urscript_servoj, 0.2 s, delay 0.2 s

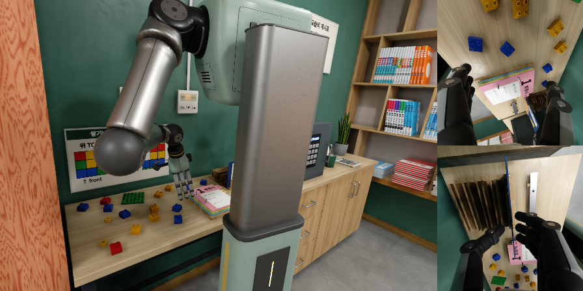R joints 73 52 -103 111 -68 -18 -44, 413 -259 179, -1 0 -100, -98 -17 1, 18, tips 0 -19 145, 23 17 147, 0 17 147, -23 17 147. L joints -35 24 -11 132 -47 -64 -112, 256 132 139, 24 -25 -94, 96 -6 27, 126, tips 0 76 145, 23 -74 147, 0 -74 147, -23 -74 147. Torso joints 915. Base. Camera -562 388 534, 86 -43 -26, -43 -90 7
servoj([1.2791, 0.9141, -1.8061, 1.9409, -1.1940, -0.3219, -0.7607]) # right
rq_move(219) # right
set_thumb([0.000, -0.019, 0.145]) # right
set_index([0.023, 0.017, 0.147]) # right
set_middle([0.000, 0.017, 0.147]) # right
set_ring([-0.023, 0.017, 0.147]) # right
servoj([-0.6112, 0.4157, -0.1991, 2.2982, -0.8267, -1.1173, -1.9555]) # left
rq_move(0) # left
set_thumb([0.000, 0.076, 0.145]) # left
set_index([0.023, -0.074, 0.147]) # left
set_middle([0.000, -0.074, 0.147]) # left
set_ring([-0.023, -0.074, 0.147]) # left
set_torso([0.915])
set_base([0.000, 0.000, 0.0000])

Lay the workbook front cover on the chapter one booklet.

servoj([1.2287, 0.8935, -1.8227, 1.8856, -1.1341, -0.3609, -0.8084]) # right
servoj([-0.6116, 0.4160, -0.1993, 2.2985, -0.8252, -1.1170, -1.9565]) # left
set_base([0.000, 0.000, -0.0001])
